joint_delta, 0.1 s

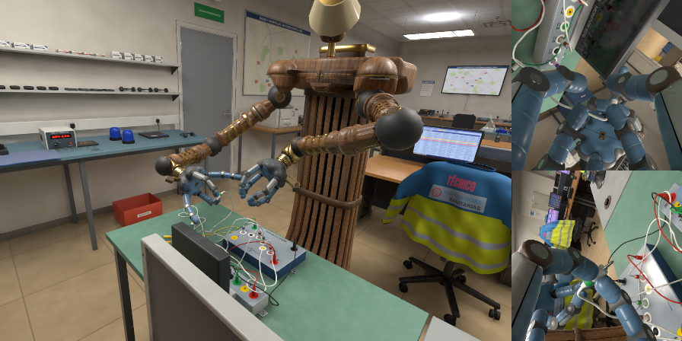R joints 47 50 -79 84 124 -73 125, 668 -19 275, -19 96 -22, -40 -28 -87, 4, tips 0 -11 163, 116 -1 177, -1 12 163, -115 0 177. L joints 35 88 -121 143 10 -88 8, 578 38 273, 78 -18 -59, 33 93 15, 38, tips 0 28 179, 29 0 179, 0 -29 179, -28 0 179. Torso joints 398. Base. Camera 1219 665 661, -70 -65 -30, -69 72 5

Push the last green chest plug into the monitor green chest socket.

R500500500500500500500496t497515486i501500500m508477479r499500500 L498514451502390510494501t500500500i500500500m500500500r500500500 B500500500
